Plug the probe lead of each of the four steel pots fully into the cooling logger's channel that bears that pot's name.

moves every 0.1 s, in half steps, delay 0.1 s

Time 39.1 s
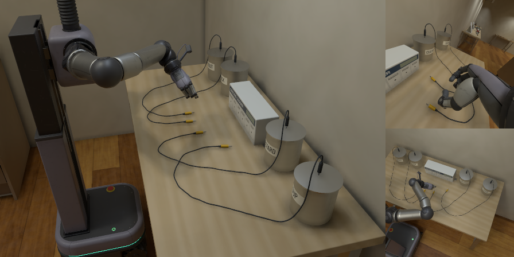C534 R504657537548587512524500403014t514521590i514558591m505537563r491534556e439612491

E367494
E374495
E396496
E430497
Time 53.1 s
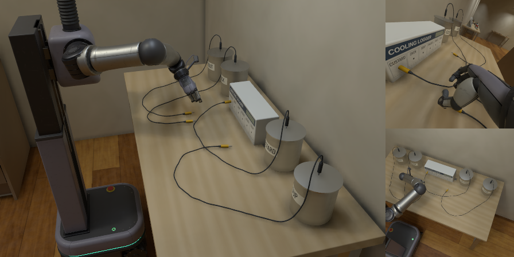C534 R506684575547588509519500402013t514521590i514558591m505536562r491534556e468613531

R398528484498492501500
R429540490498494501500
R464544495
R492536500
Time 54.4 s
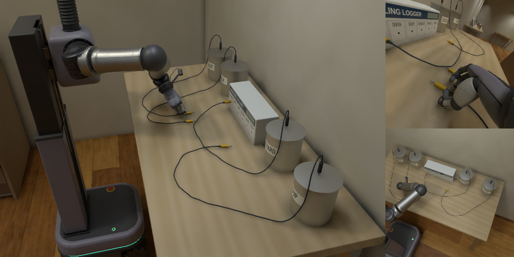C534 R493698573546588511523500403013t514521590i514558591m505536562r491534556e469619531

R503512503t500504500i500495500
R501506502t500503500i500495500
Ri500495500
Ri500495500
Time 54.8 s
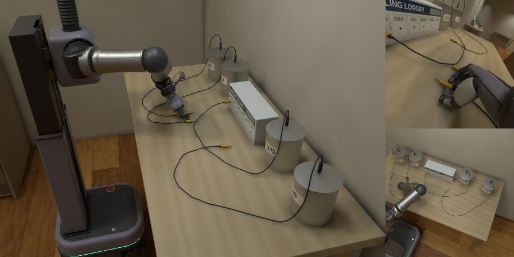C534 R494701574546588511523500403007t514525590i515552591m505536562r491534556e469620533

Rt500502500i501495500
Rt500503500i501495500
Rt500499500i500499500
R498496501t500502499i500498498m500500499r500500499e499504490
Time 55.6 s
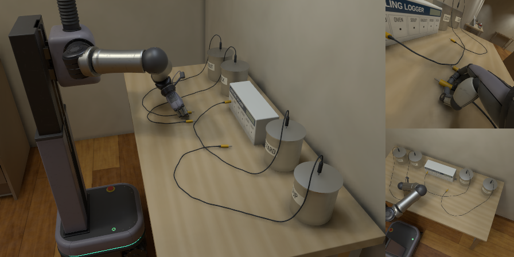C534 R494700574546588511524500403002t515527590i516547591m505536560r491534553e469620532

R498466501r500500498
R498478501i500497499m500500497r500500498
Rr500500498
hold
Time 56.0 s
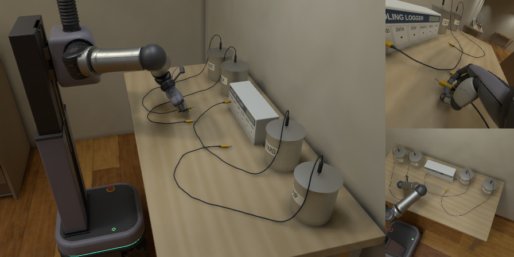C534 R494694574546588511523500403002t515527590i515548591m506536557r491534551e468617530

hold
R510484491
R522468475
R545454451
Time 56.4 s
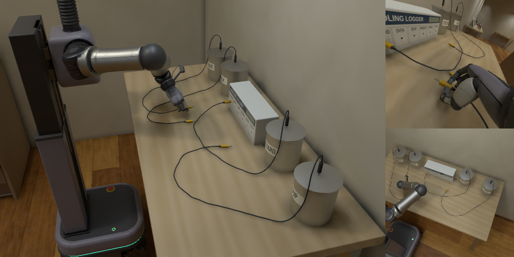C534 R495693573546588511523500403002t515527590i515548592m506536555r491534550e468617530

R564452431500502500500
R578464415
R587480408
R591494407500502500500
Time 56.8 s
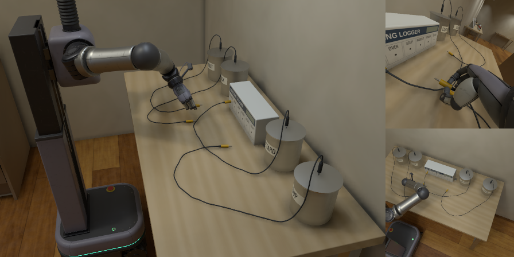C534 R504686563546588511523500403002t515527590i515548592m506536555r491534550e463612519

R594504410e480514458
R600514425500502500500t500504499i501496498m500501500r500501499e495520481
R605522445t500504498i501495498m500501499e510524506
R601526475t500505498r500501498e523522533
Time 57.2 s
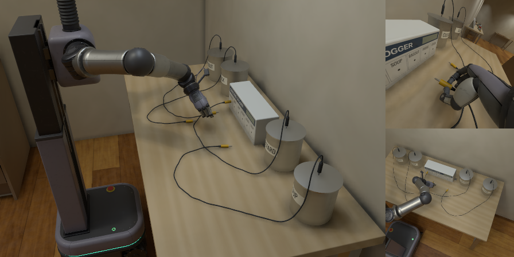C534 R521687547545589510522500402002t515527590i515547592m506536555r491534550e459613511

R586526497t501506497i501494497m500501498e529526544
R561520510t501507497r500501498
R536514511i501493496
R517506508t501506498i501495497
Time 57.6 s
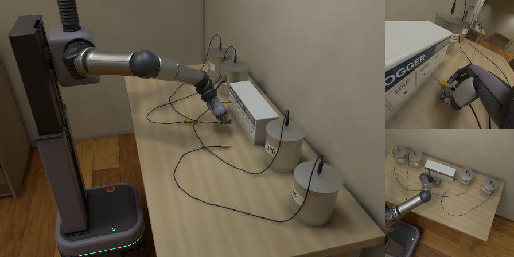C534 R536691544545589510521500402002t515527590i516547592m506538553r491536548e464617517

Rt501503499i501497498
Rt500502499m500500501r500500501
Ri500497499m500499501
Rm500499502r500499502
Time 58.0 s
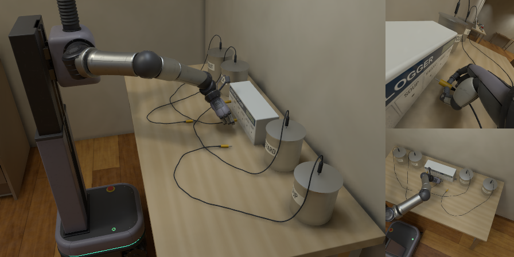C534 R539692545546588510521500402003t515527590i516547592m506538553r491536547e465619519

hold
hold
hold
R502496501
R507494502
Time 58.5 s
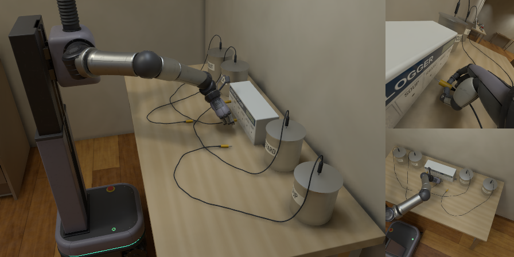C534 R539692545546588510521500402003t515527590i515547592m506537555r491535549e465619519

R511494503500502500500
R514496505
R514498505
R512498505
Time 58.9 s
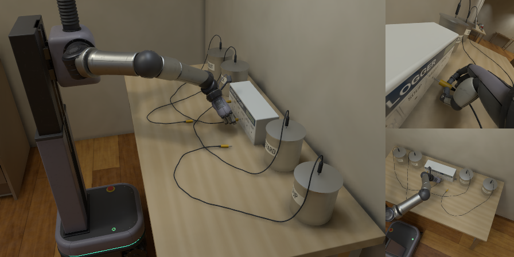C534 R541692545546588510521501402003t515527590i515547592m506537555r491535549e465619521

R509496504
hold
hold
Rt501503499i501497498
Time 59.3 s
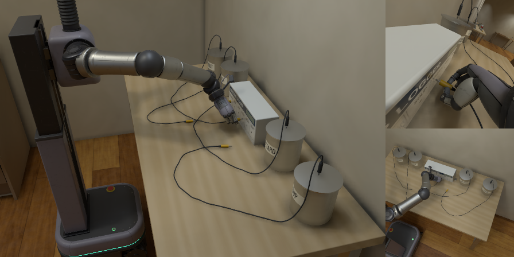C534 R543692546546588510521500402003t514527590i515547592m506537555r491535549e466619522

Rt501504499i501496498
Rt501505498i501495497m500501499r500501499
Rt502508497i502492496
R501500502t503516492i503485490
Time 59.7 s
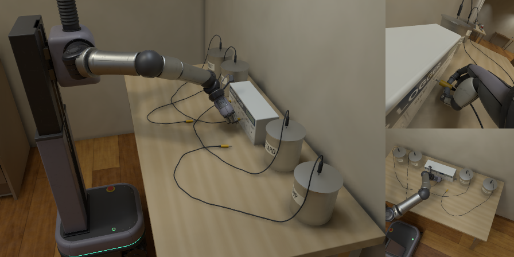C534 R543692546546588510521500402002t514527590i516547592m506537555r491535549e466619522

R503500503498502501500t504524485i505479482
R508500506498504501500t504524483i504478480
R510500506500508500500t504525483i505477480m500500499
R514498507500508500500t505525483r500500499
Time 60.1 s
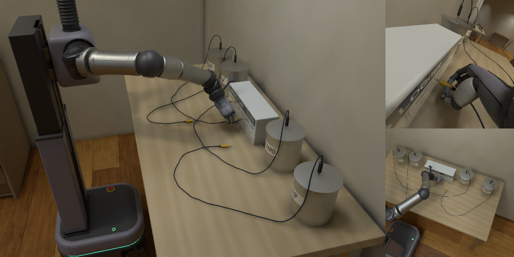C534 R543692546545589509520500402001t514529590i516547591m506538554r491536548e466619523

R514500507500510500500
R516498506500508500500m500500499
R519498507499510498500
R521500507499508498500
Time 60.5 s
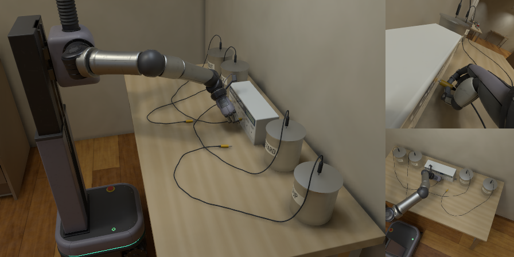C534 R544692546546589507514500401001t513529590i516547592m506538553r491536547e468621526

R519500509500508500500
R521500507500506500500
R523500508500504500500
hold
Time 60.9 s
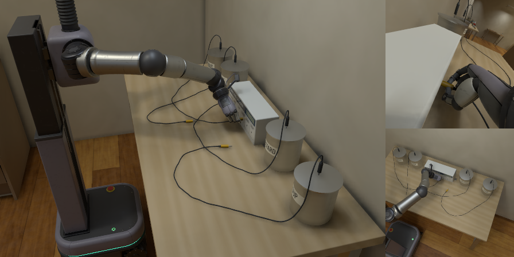C534 R546692547546589504510500400000t511530590i516547592m506538553r491536547e469622530

hold
hold
R509500504500494500500
R500500500500488500500
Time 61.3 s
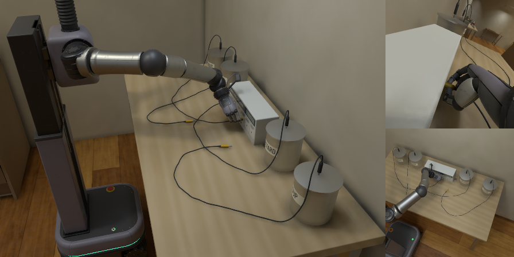C534 R546692547546589504508500400000t510530589i515547592m506538553r491536547e469622530

R495500497500486500500
R491500498500488500500
R492498500500492500500
hold
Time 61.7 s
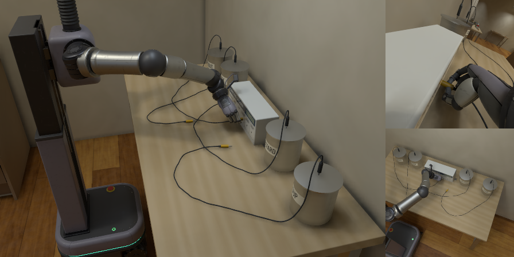C534 R546692547546588507515500401000t512530590i516547592m506538553r491536547e468621527

R496498501t505521486i505479484
Rt504517490i504483488m500500499r500501499
Rt504518489i504482487
Rt505520487i505480485
Rt502511494i502489493
R498498501t500501500i500499500m500500501r500499501
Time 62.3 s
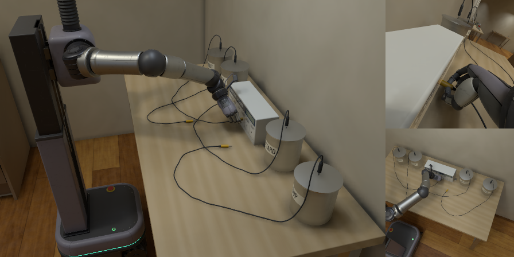C534 R545692547546589508517500401001t513529590i516547592m506538552r491537546e467620526

Rt500498500i500501500
Rt500497500i499502500
Rt500497499i499503499
Rt500493500i498509499m500499502r500499502
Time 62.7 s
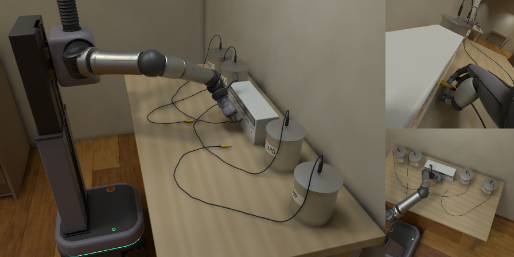C534 R545692546546589508517500401004t513526590i516549592m506538553r491536547e467620526

R496496501t501492501i499510499m500499506r500499504
R492492500t501496501i499507500m500498506r500498505
R485484498m500499506r500499505
R476472496m500500504r500499504
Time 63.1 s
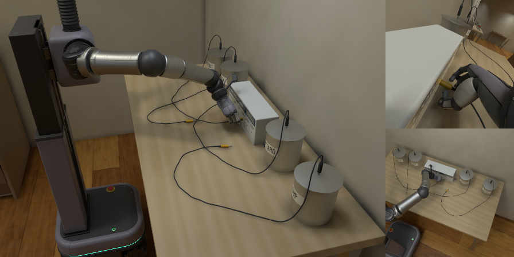C534 R545691546546589508517500401015t513519591i514558591m506536558r491534551e467620526

R458460484499504498500t501501500i500499500m500501503r500500503
R436454463499508498500
R421460438499514498500
R419476414501516498500
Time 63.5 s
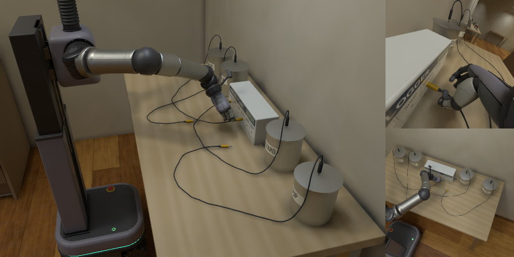C534 R537685542547588506514500401014t514520591i514558591m506537562r491534555e464616519

R425494398501516496500
R433508390501516496500
R445522397499516496500
R467536416499514498500
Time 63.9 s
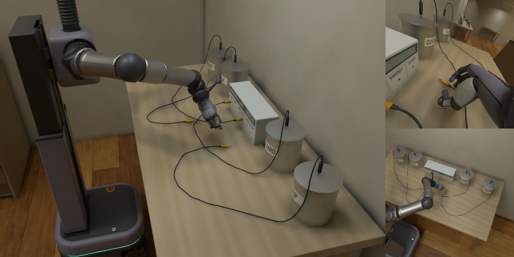C534 R525684525549587503505500400014t514521591i514558591m506537562r491534555e454614504

R487542443499510498500
R504540470
R509528489
Re507514504
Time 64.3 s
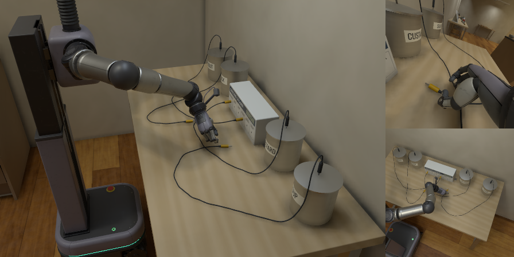C534 R523691515550586500499500400014t514521591i514558591m506537562r491534555e450617498

hold
R499500502
hold
hold
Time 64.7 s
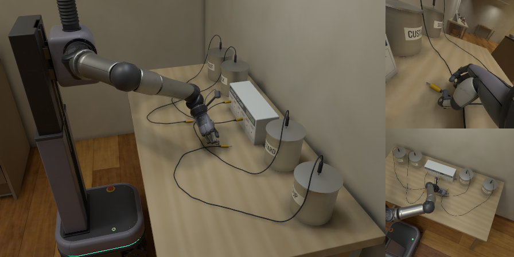C534 R524692515550586500499500400014t514521591i514558591m506537562r491534555e451619499

R513520501500502500500
R525540501
R529548500
R523538502t500504500i500496500
R511524501t500505500
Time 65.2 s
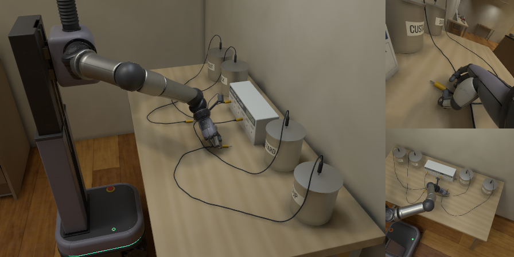C534 R527698515550586499498500400014t514521591i514558591m506537562r491534555e454621502

R502512501i500495500
Ri500495500
Rt500502500i501495500
Rt500502500i501495500
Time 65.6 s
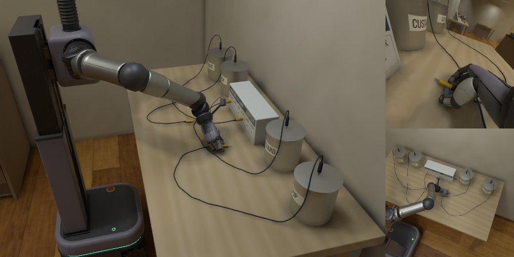C534 R529701515550586499498500400007t515525591i515552592m506537562r491534555e456622504

Rt500503500i501495500
R498502501498500501500i500495500
Rt500501499i500498499
R498496501t500504498i501496497m500500499r500500499
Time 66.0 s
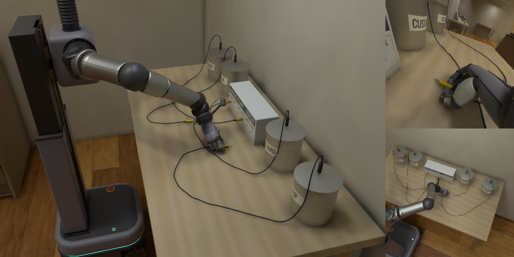C534 R529701515551586499498500400003t515526591i516548592m506537562r491534555e456622504

R498490501t500507497i501493496m500500497r500500497
R498476501t500508497
R499466502t500505498i501495498m500500497
R499462502t500503499i500497499m500500497r500500498
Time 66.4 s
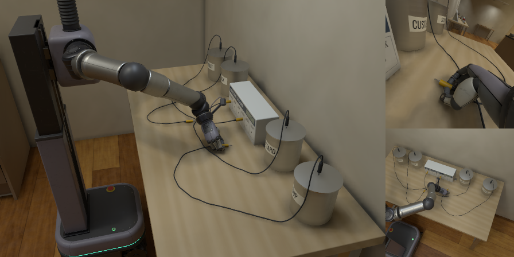C534 R529700515550587499498500400002t515527590i516547591m506537560r491534553e456621504

R499466502r500500498
R499476502m500500497r500500498
Ri501497498r500501498
hold
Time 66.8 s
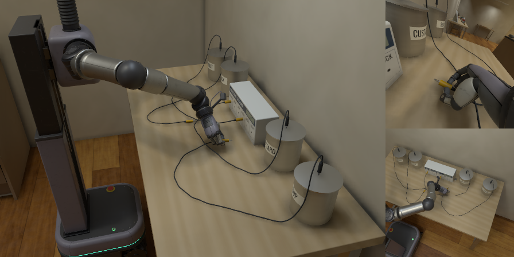C534 R529694515550586499498500400003t514527590i515547592m506537556r491534550e454619502

hold
hold
R498476507500498500500
R499456521500494500500
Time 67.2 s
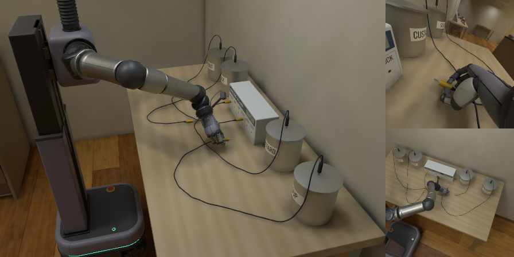C534 R529694515550586499498500400003t514527590i516547592m506537555r491535549e454619502

R499446556501488502500
R498454594501484502500
R500472624499482504500
R502488636499480504500
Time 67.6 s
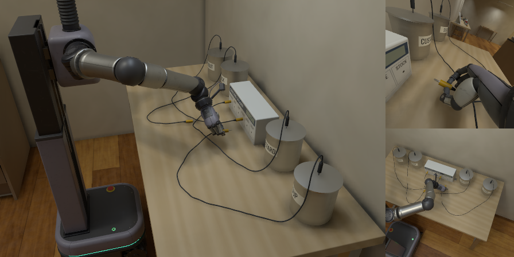C534 R529687522550587502504500400003t514527590i516547592m506537555r491535549e454616503

R505502640499480504500
R509512634501482502500e547506581
R523524608501488502500
R535532577
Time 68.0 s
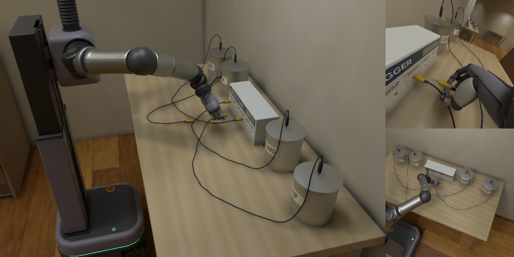C534 R530686546547588507515500401003t514527590i516547592m506537555r491535549e462614516

R535530544
R527522522t501503499
hold
hold
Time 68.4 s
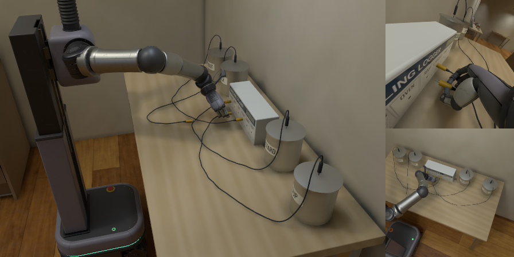C534 R535691556546588508517500402003t514527590i516547592m506537555r491535549e467618526

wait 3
R499498502
R503498503501502498500
R507498504501502496500
R510498506501504496500
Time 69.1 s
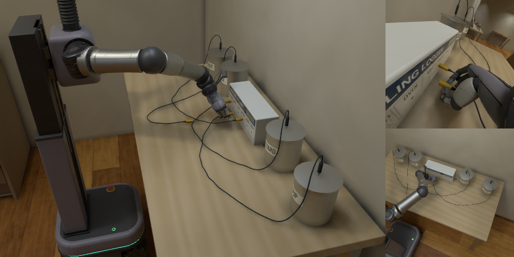C534 R536692556547588508517500402003t515527590i516547592m506537555r491535549e468618527

R512498505
R512498505
R512498505
R510498506
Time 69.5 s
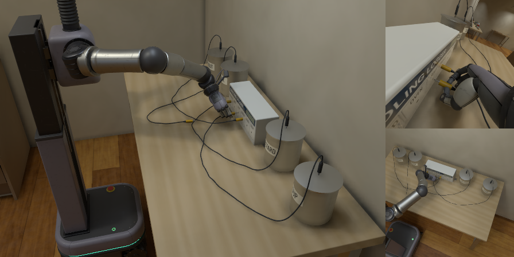C534 R538692557548587508516500401003t515527590i516547592m506537555r491535549e468619529

hold
R502498501
Rt501504498i500496498
Rt501505498
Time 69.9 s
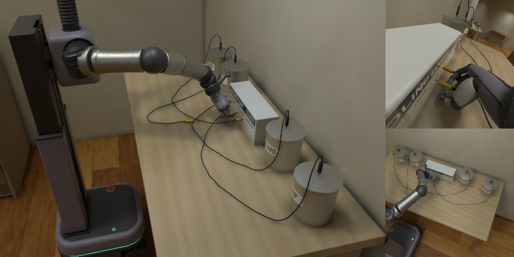C534 R540692557548587508516500401003t514527590i516547591m506537555r491535549e469619530

Rt502506498i501495498m500501499r500501499
Rt502507497i501493497
R501498504t503514493i503487492
R503498503500502500500t504522486i505480484
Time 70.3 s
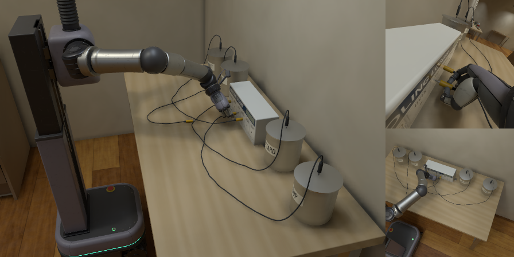C534 R540692557548587508516500401002t514527590i516547592m506538554r491536548e469619530

R507498504500504500500t505525483i506478481
R512498505500506500500t505526483i506478482m500500499r500500499
R514500507500508500500
R517500508500510500500
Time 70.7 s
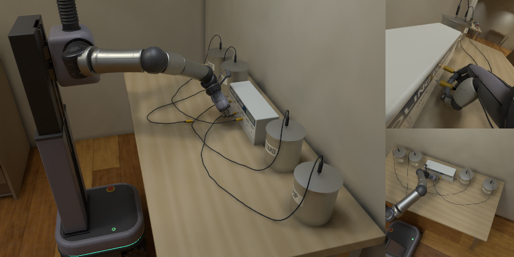C534 R540692557548587507514500401001t513528590i516546591m506538554r491536548e469620531

R515500508500510500500t506525482i506478481
R517496510499510498500
R521498509499508498500
R523498510500508500500
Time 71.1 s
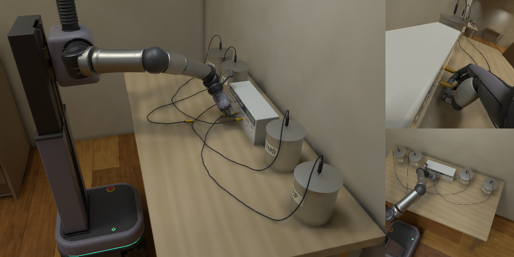C534 R542692558549587504508500400000t512529590i516546591m506538553r491536547e470621534

R526500512500506500500
R526500512
R525500510t509524483i506476480
R519500509500500500500
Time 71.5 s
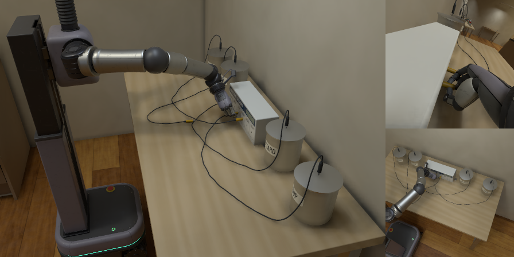C534 R543692558549587502504500400000t509530589i516546591m506538553r491536547e470623538

hold
hold
R507500504500494500500
R498498501500488500500
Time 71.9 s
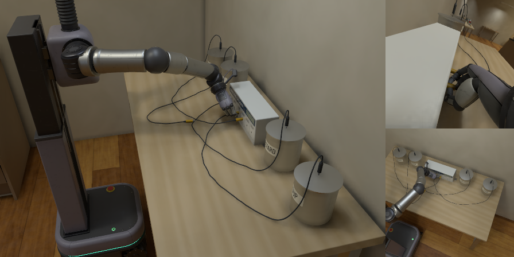C534 R544692558549587502503500400000t508531588i516547591m506538553r491536547e470623538

R494498500500486500500
R492498500500488500500
R492498500500492500500
hold
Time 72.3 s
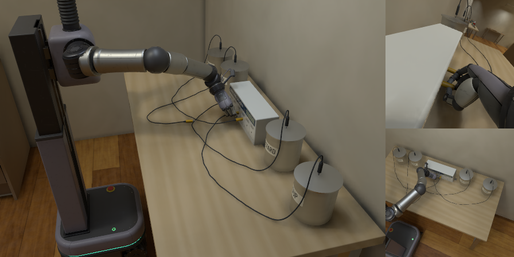C534 R543692558549587505510500401000t510530589i516546591m506538553r491536547e470621535

hold
hold
R496498501t506520488i504480486
R499498502t502507497i501492496
Rt500499500i500501500
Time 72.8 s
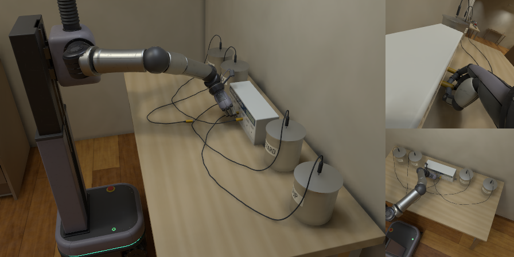C534 R543692558549587506511500401000t511530590i516546592m506538553r491536547e470621534

Rt500498500i500502500
Rt500497499i500503499
R496498501t500496499i500503499
R494496500t502491501i499510499m500499504r500499504
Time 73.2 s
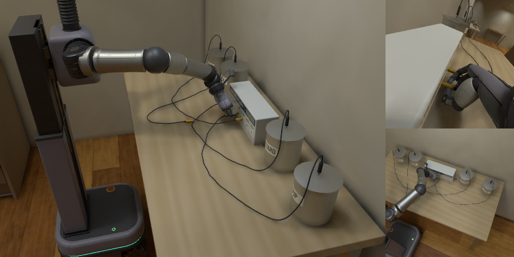C534 R543692558549587506511500401005t510526589i515550592m506538553r491536547e470621534

R487490497t503495501m500499506r500498505
R480478495i499506500m500499506r500498506
R467466494m500500505r500499504
R438456494t501501500r500500503
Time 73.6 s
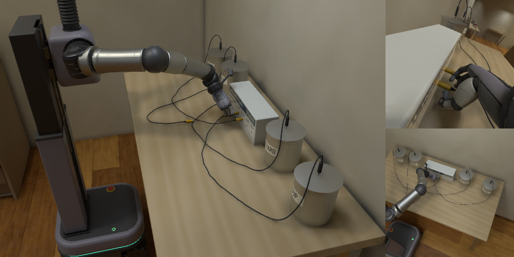C534 R541690558549587506511500401014t513520590i514558591m506537559r491534553e469620532

R407454492m500500502
R382466495499500502500e470466434
R369482498r500500501
R366496501m500500501
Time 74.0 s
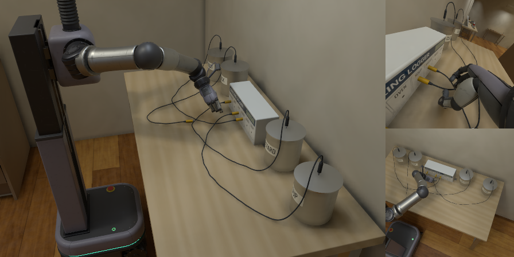C534 R526684556548587506512500401014t514521590i514558591m506537562r491534555e465613523

R364502504
R365506506501500502500
R367514507
R390528507
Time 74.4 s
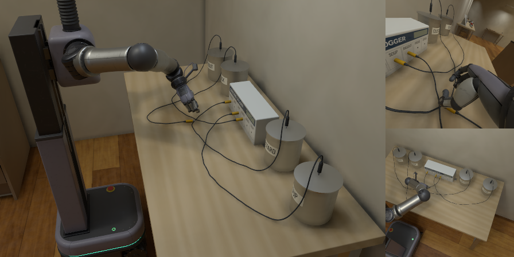C534 R503684557548587506512500401013t514521590i514558591m506537562r491534556e462611516

R419540505499500502500
R458542505e512526513
R489536505e511524509
R503522503
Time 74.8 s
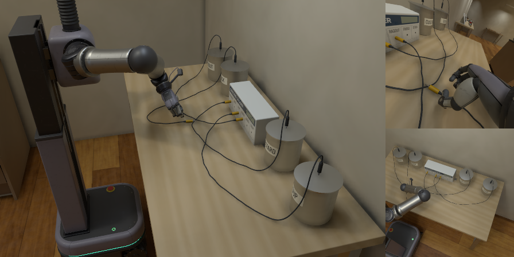C534 R490690558547588506512500401013t514521590i514558591m506537562r491534556e462613517

hold
hold
hold
R511522503
R524542504
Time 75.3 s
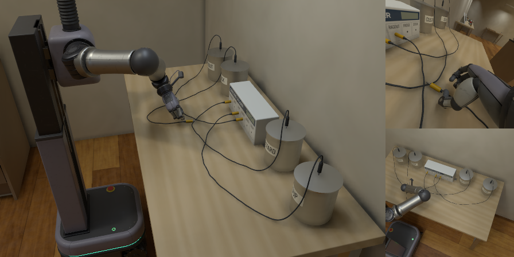C534 R491692558547588506512500401013t514521590i514558591m506537562r491534556e463615517

R526548505
R520538505t501504500i500496500
R511522503500500500500
R504512501i501495500
